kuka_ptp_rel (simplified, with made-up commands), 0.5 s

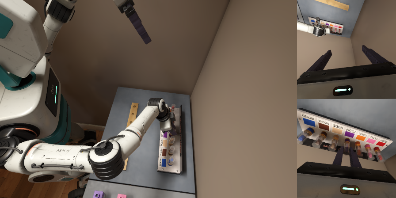R joints 104 24 -117 76 -98 62 -110, 657 -185 90, 43 -11 -90, 24 97 0, 24. L joints 139 -2 -85 36 98 -108 40, 531 39 550, 50 0 -86, 0 100 0, 128. Torso joints 317. Base. Camera 383 -514 858, 21 58 -79, 96 -28 5

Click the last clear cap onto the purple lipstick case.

R: PTP_REL {A1 1.48, A2 0.28, A3 0.77, A4 0.51, A5 0.85, A6 1.51, A7 -0.53}
R: GRIP(0.3)
L: PTP_REL {A1 0.12, A2 0.60, A3 0.14, A4 1.19, A5 0.13, A6 -0.03, A7 0.66}
